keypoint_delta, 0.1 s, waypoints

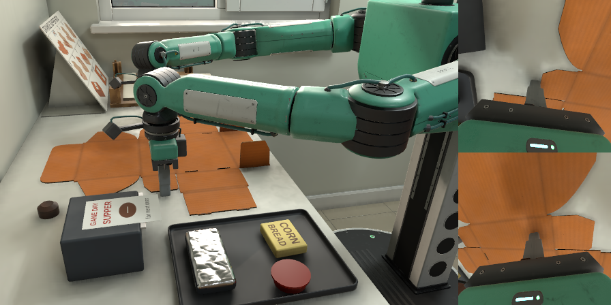R -186 406 928, 5 96 -26, -22 27 94, 0. L -121 409 673, 0 100 0, -24 0 97, 0. Base. Camera 421, 1 43 90, 100 -2 0

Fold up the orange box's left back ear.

R500510499502499502502499502 L527486513446494494448494485 B500499500
